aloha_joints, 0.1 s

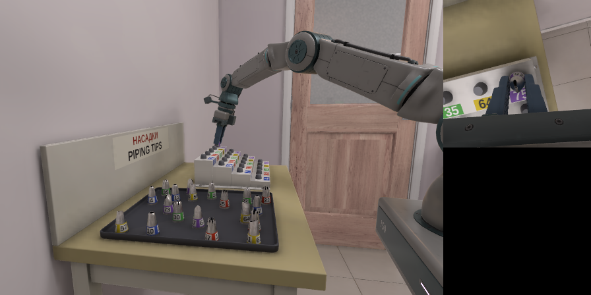R joints 38 57 -2 47 13 64 -42, 656 -431 104, 27 0 -96, -2 -100 -1, 20. Torso joints 527. Camera 336 484 233, 31 -94 -16, -95 -31 -1
[0.663, 1.002, -0.034, 0.820, 0.219, 1.120, -0.729, 0.18, 0.527]

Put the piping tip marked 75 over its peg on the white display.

[0.664, 1.003, -0.034, 0.820, 0.219, 1.118, -0.729, 0.30, 0.526]
